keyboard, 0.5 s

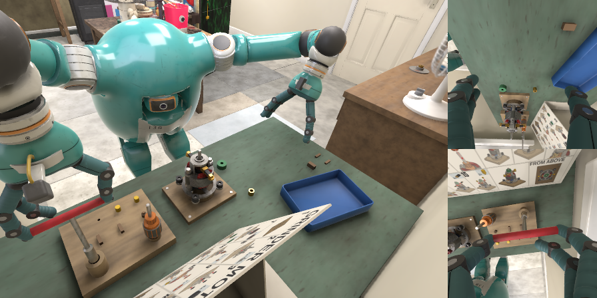R -205 319 224, 0 100 2, -84 1 -54, 74, tips 0 -50 145, 12 56 146, -12 26 145. L 202 396 587, -33 91 -27, 63 0 -77, 126, tips 0 75 145, 12 -74 147, -12 -74 147. Base. Camera 526, 4 65 76, 100 -7 0

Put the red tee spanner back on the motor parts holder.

R> f6 x15
